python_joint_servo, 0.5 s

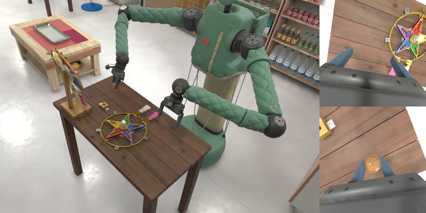R joints 68 70 -87 122 -124 72 71, 666 -381 39, 30 -7 -95, -22 -97 0, 43. L joints 65 49 -66 119 -117 94 69, 724 192 177, 28 -2 -96, 9 -100 4, 110. Torso joints 682. Base. Camera 1505 829 1159, -55 -50 -66, -72 69 8
right.servo_j([1.187, 1.216, -1.527, 2.126, -2.163, 1.257, 1.239])
right.gripper.move(0.043)
left.servo_j([1.137, 0.856, -1.147, 2.085, -2.036, 1.638, 1.205])
left.gripper.move(0.110)
torso.move(0.682)
base.move(0.000, 0.000, 0.000)

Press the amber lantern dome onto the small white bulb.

right.servo_j([1.279, 1.162, -1.500, 2.136, -2.072, 1.340, 1.194])
right.gripper.move(0.037)
left.servo_j([1.138, 0.856, -1.147, 2.085, -2.035, 1.638, 1.204])
torso.move(0.681)
